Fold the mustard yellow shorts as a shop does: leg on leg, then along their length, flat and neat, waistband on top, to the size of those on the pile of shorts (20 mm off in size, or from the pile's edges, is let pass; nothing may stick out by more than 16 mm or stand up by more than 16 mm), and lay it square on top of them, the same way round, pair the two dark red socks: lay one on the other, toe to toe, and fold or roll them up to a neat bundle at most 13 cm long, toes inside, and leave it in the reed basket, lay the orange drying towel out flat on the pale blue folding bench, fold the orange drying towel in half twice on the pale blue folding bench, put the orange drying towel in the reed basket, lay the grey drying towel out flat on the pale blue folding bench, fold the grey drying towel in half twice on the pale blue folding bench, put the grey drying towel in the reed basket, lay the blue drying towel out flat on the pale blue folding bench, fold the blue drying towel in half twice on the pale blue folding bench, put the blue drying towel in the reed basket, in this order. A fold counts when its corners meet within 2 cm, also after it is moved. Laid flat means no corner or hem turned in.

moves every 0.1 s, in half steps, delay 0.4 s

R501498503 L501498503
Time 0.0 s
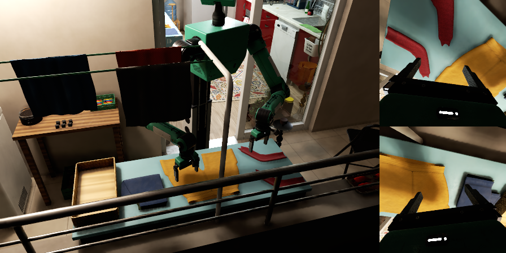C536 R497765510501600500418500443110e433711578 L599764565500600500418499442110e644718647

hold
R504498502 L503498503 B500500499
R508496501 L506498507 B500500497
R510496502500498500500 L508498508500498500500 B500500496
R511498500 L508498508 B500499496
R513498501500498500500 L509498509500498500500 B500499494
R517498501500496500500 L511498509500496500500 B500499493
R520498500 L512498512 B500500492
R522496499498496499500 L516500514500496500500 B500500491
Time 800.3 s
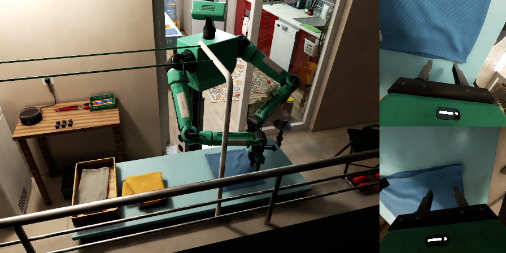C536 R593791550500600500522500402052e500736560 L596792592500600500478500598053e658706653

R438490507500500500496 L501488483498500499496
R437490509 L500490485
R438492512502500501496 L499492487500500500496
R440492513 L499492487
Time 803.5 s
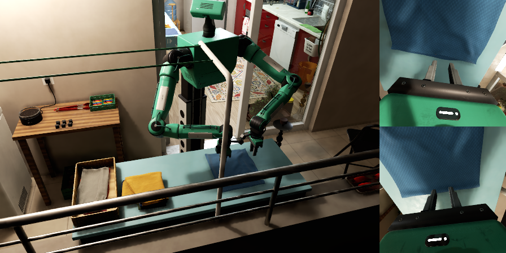C536 R549784555499600500522500402031e458733573 L597785578500600500478500597031e656701643

R538498484499490497500 L529498500500492500500 B490509477
R537498486501490498500 L529498500500490500500 B490510477
R537498486500490500500 L530498500500490500500 B491510476
R537498486498492499500 L530500502500490500500 B491509477
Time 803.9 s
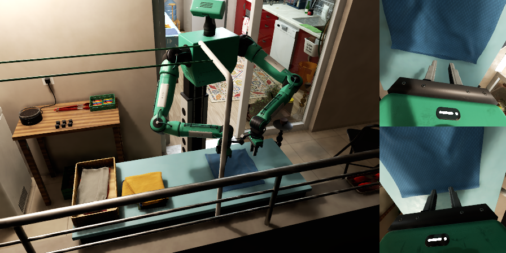C536 R550784555499600501522501402031e460733581 L597785578500600500477500597031e657701643

R535498485498492499500 L528500501498492499500 B491509478
R532498486500492500500 L524498500498492499500e510492507 B491509479
R532496486500492500500 L524496500500492500500 B492509480
R530498487500492500500 L526498501500492500500 B493508481
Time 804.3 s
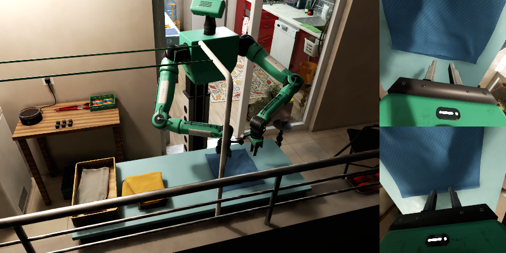C536 R550784555500600501523501403031e462732588 L597785578500600500477500597031e658700641

R527498488498492499500 L523500502500492500500 B493507482
R525498489498494499500 L520498500500494500500 B493507484
R521498492500494500500 L515498500500494500500 B494506485
R520498494500496500500 L514498502500494500500 B495505487
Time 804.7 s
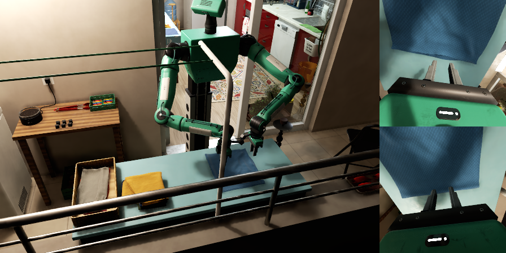C536 R550784555500600501522501402031e465730595 L597785578500600500477500597031e659699640

R518498493500496500500 L513498501500496500500 B495505488
R514498493500496500500 L511498500500498500500 B496504490
R511498496 L510498502500498500500 B497503492
R507498499498498499500 L506498501500496500500 B498502494
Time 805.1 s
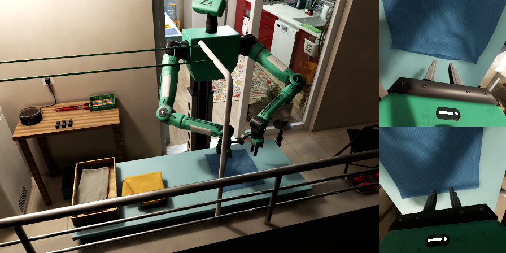C536 R550784555500600500522501403031e468729600 L597785578500600500477500597031e660699639

R504498500 L502498501 B498502496
R503498499500498500500
L501498503
hold
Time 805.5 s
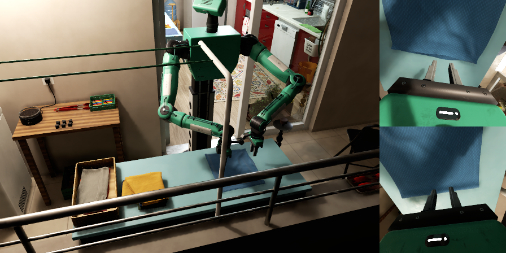C536 R550784554499600501522501402031e470728603 L597786578500600500478500598031e661698638

hold
hold
hold
R493506506 L496504498
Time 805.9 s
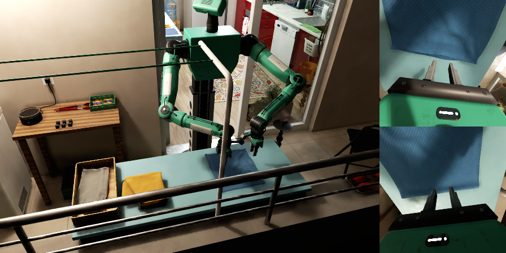C536 R550784555500600500522500403031e470728604 L597786578500600500477500597031e661698638

R489516510 L492514494
R483524514 L487522490
R478530519 L483526488
R478532521 L483528488500502500500
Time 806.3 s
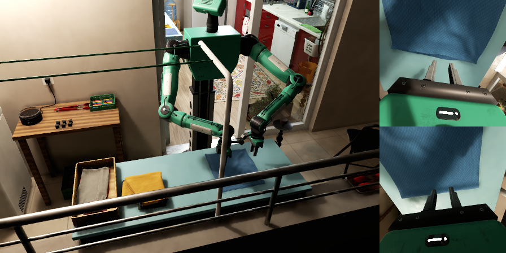C536 R550784555500600500522500403031e470728604 L597786578500600500477500597031e661698639

R478532519500502500500 L484530486
R480534515 L486530487
R483536514 L489532491498502499500
R489538510498500499500 L494536495
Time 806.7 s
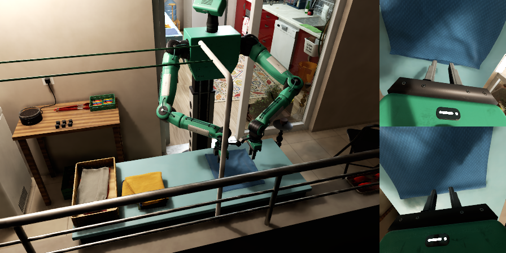C536 R546790558499600500522500403031e467730607 L594791575500600500478500597031e657701637

R496538505 L496536498
R499528502 L498528504
R499516502 L501518503
R499506502
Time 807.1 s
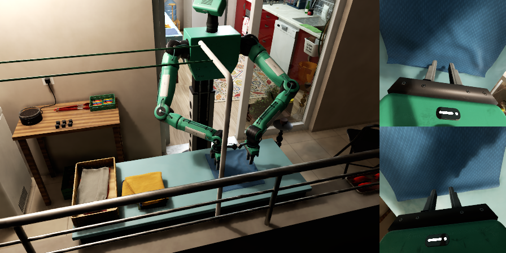C536 R542799561500600500521500402031e463733610 L591799573500600500479500598031e651706635

L499500502
hold
hold
R499500502 L498500504
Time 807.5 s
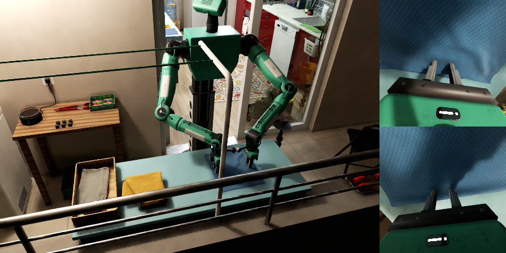C536 R542804561500600500521500402031e464735612 L591804572500600500479500598031e649709635

R499502502 L499502502
R499504502 L499506502
R499504502 L499506502
R501504503 L499506502
R502506501 L499508502
R500508500
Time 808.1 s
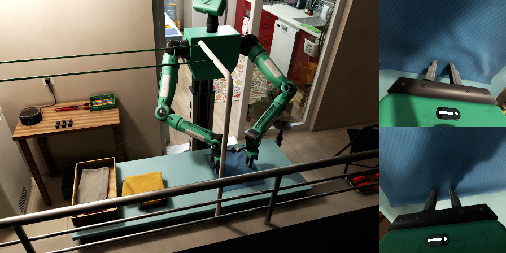C536 R542805561500600500521500402031e464736612 L591805572500600500479500598031e648710635

R500510500
L499506502
hold
hold
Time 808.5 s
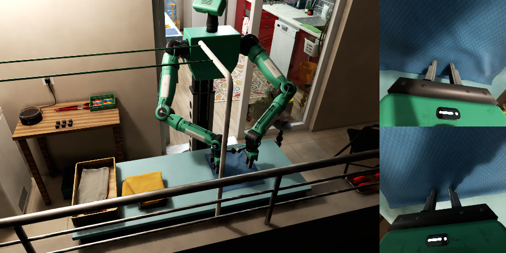C536 R542806561500600499521500402031e465736612 L591805572500600500479500598031e648710635

R497508501
hold
R497506501500502500492 L498506504500500500493
hold
L501506503
hold
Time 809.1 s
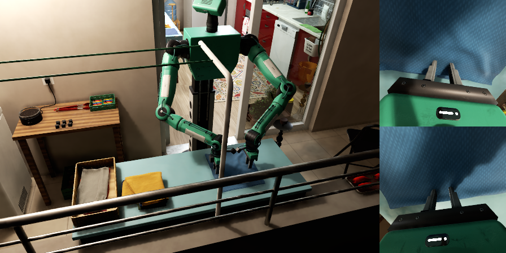C536 R542806561500600500522500402031e465736612 L591805572500600500479500598031e648710635

R499506502500500500492 L501506503500500500492
hold
hold
L501508503
